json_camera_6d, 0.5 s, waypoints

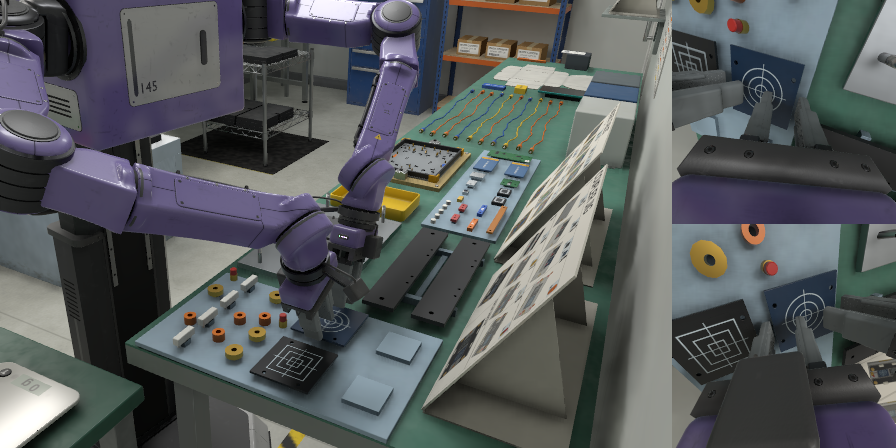R -27 154 952, 11 72 69, 43 -66 62, 30. L 10 123 1020, -19 97 13, 40 -5 92, 30. Base. Camera 597, 4 -90 -44
{"right": {"position": [-0.027, 0.154, 0.952], "rotation": [-0.897, -0.225, 0.381, 0.427, -0.661, 0.616], "gripper": 0.030}, "left": {"position": [0.010, 0.123, 1.020], "rotation": [-0.897, -0.225, 0.380, 0.399, -0.045, 0.916], "gripper": 0.030}, "base": [0.000, 0.000, 0.000]}

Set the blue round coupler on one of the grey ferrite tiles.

{"right": {"position": [-0.023, 0.161, 0.965], "rotation": [-0.898, -0.223, 0.379, 0.425, -0.660, 0.619], "gripper": 0.030}, "left": {"position": [0.006, 0.137, 1.018], "rotation": [-0.890, -0.226, 0.395, 0.414, -0.040, 0.909], "gripper": 0.030}, "base": [0.000, 0.000, -0.001]}
